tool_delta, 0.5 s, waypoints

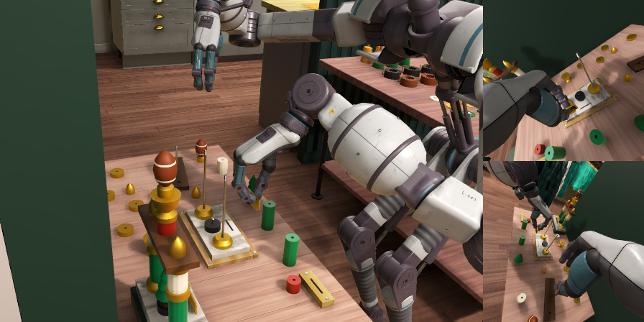R -66 403 1208, 0 100 0, -19 0 -98, 47, tips 21 24 153, 34 91 155, 9 92 155. L 60 562 917, 1 100 0, 92 -1 40, 0, tips 22 -50 153, 34 -69 154, 9 -68 155. Base. Camera 698, 3 47 88, 100 -6 0

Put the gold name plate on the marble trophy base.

R500500500500500500501t500500500i500499500m500499500 L544469545501500500501t501486495i499507498m499508496 B500500500
